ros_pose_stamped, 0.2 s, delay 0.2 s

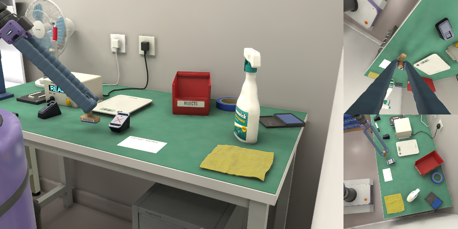R 585 290 899, 42 -52 -74, 78 63 0, 26. Camera -116 -460 1203, 80 50 -33, 54 -84 1
pose: {position: {x: 0.5849, y: 0.2900, z: 0.8989}, orientation: {x: 0.402, y: 0.843, z: -0.153, w: 0.323}}
gripper: {position: 0.0264}

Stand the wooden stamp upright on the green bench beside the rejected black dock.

pose: {position: {x: 0.5850, y: 0.2894, z: 0.8940}, orientation: {x: 0.402, y: 0.843, z: -0.153, w: 0.323}}
gripper: {position: 0.0000}
